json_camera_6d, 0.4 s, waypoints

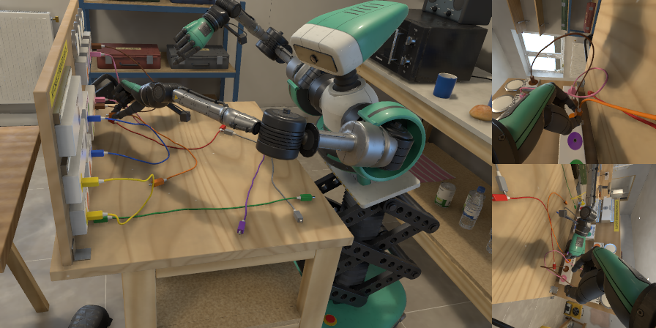R -203 -315 1294, -76 52 39, -10 49 -86, 18, tips 15 24 124, 15 70 125, 6 43 74, -10 40 66, -21 39 60. L -367 -142 1208, -81 52 26, 23 70 -68, 1, tips 15 -36 124, 16 -58 125, 7 -45 63, -10 -42 56, -22 -42 51. Base. Camera 569, 9 -86 -50
{"right": {"position": [-0.203, -0.315, 1.294], "rotation": [0.644, 0.696, 0.318, -0.105, 0.492, -0.864], "gripper": 0.018, "thumb": [0.015, 0.024, 0.124], "index": [0.015, 0.070, 0.125], "middle": [0.006, 0.043, 0.074], "ring": [-0.010, 0.040, 0.066], "little": [-0.021, 0.039, 0.060]}, "left": {"position": [-0.367, -0.142, 1.208], "rotation": [0.537, 0.488, 0.688, 0.230, 0.700, -0.676], "gripper": 0.001, "thumb": [0.015, -0.036, 0.124], "index": [0.016, -0.058, 0.125], "middle": [0.007, -0.045, 0.063], "ring": [-0.010, -0.042, 0.056], "little": [-0.022, -0.042, 0.051]}, "base": [0.000, 0.000, 0.000]}

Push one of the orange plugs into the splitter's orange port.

{"right": {"position": [-0.202, -0.314, 1.293], "rotation": [0.646, 0.696, 0.315, -0.106, 0.491, -0.865], "gripper": 0.018, "thumb": [0.015, 0.024, 0.124], "index": [0.015, 0.070, 0.125], "middle": [0.006, 0.043, 0.074], "ring": [-0.010, 0.040, 0.065], "little": [-0.021, 0.039, 0.059]}, "left": {"position": [-0.370, -0.145, 1.215], "rotation": [0.535, 0.489, 0.688, 0.228, 0.701, -0.676], "gripper": 0.000, "thumb": [0.017, -0.052, 0.118], "index": [0.019, -0.041, 0.118], "middle": [0.007, -0.044, 0.064], "ring": [-0.010, -0.041, 0.056], "little": [-0.022, -0.042, 0.051]}, "base": [0.000, 0.000, -0.001]}
